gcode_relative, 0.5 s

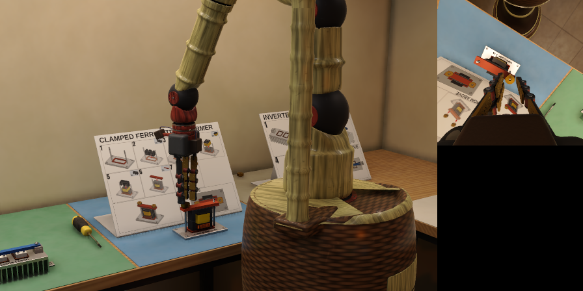R 445 2 919, 0 0 -100, -21 98 0, 30. Base. Camera -587 1155 1420, 60 -76 -23, -78 -62 0

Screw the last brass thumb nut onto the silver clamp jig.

G91 G1 X-24.3 Y-73.7 Z68.7 A-0.5 B2.2 C11.7 S39.2
